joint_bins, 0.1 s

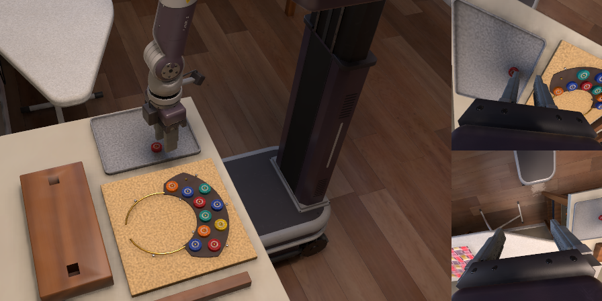R joints -10 27 19 131 -1 3 10, 318 -146 234, 0 0 -100, 0 100 0, 94. L joints 7 49 52 65 -2 13 8, 425 233 60, 0 1 -100, -21 98 1, 31. Torso joints 928. Base. Camera 639 991 924, -29 -60 -75, -93 36 7

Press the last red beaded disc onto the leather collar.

128 128 128 128 128 128 128 255 124 133 126 124 128 130 133 85 128 128 128 128
